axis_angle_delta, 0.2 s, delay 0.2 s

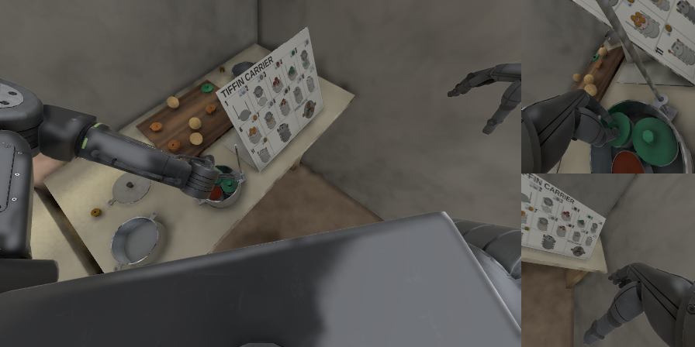R 322 -467 336, 0 0 -100, 100 0 0, 81, tips 13 -11 103, 18 89 104, 3 90 105, -11 90 102, -24 88 86. L 413 85 66, 2 0 -100, -99 -13 -2, 2, tips 13 -29 104, 13 -50 105, 5 -38 53, -8 -35 47, -18 -35 43. Base. Camera 115 -13 612, 45 -8 -89, -17 -98 0

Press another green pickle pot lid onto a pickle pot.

right position: 0.0 0.0 0.0; rotation: -0.73 -0.63 -0.25 0.1
left position: 0.0 0.0 -0.4; rotation: -0.64 -0.77 -0.03 0.1; gripper: 0.2; thumb: 0.0 0.1 0.0; index: 0.0 0.0 0.0; middle: 0.0 0.1 0.1; ring: 0.0 0.0 0.0; little: 0.0 0.0 0.0
base: 0.0 0.0 0.0
